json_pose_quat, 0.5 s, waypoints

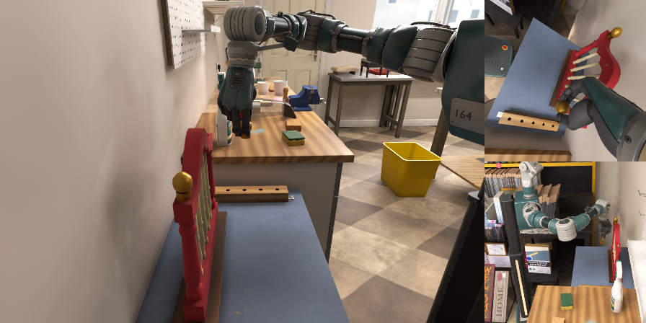R 475 -262 1091, -18 -45 -88, 45 75 -47, 27, tips 15 26 125, 24 67 126, 6 68 125, -10 43 55, -22 42 51. Base. Camera 653 389 1295, -23 -88 -41, -97 25 -1
{"arm": {"position": [0.475, -0.262, 1.091], "rotation": [0.028, -0.250, -0.936, 0.245], "gripper": 0.027, "thumb": [0.015, 0.026, 0.125], "index": [0.024, 0.067, 0.126], "middle": [0.006, 0.068, 0.125], "ring": [-0.010, 0.043, 0.055], "little": [-0.022, 0.042, 0.051]}, "base": [0.000, 0.000, 0.000]}

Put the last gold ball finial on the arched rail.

{"arm": {"position": [0.556, -0.312, 1.119], "rotation": [0.025, -0.247, -0.937, 0.246], "gripper": 0.012, "thumb": [0.016, 0.037, 0.122], "index": [0.023, 0.060, 0.124], "middle": [0.006, 0.063, 0.124], "ring": [-0.010, 0.042, 0.056], "little": [-0.021, 0.041, 0.051]}}
